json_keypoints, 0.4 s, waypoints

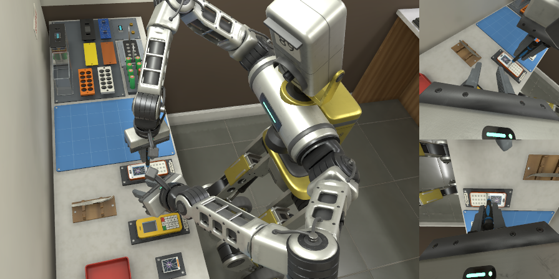R 421 -72 114, 0 0 -100, 99 16 0, 16. L 461 42 139, 37 -67 -64, -88 -48 0, 34. Base. Camera 572 534 1006, -30 -54 -78, -93 34 12
{"right": {"points": [421.2, -72.1, 233.6, 403.7, -74.6, 113.6, 439.0, -69.0, 113.6]}, "left": {"points": [416.7, 122.8, 216.2, 437.2, 29.4, 138.9, 484.7, 55.5, 138.9]}, "base": [0.0, 0.0, 0.000]}

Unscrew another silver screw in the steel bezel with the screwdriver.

{"right": {"points": [420.9, -72.0, 234.2, 411.1, -70.3, 114.2, 431.1, -73.3, 114.2]}, "left": {"points": [416.5, 122.6, 216.2, 437.0, 29.1, 138.9, 484.5, 55.3, 138.9]}}
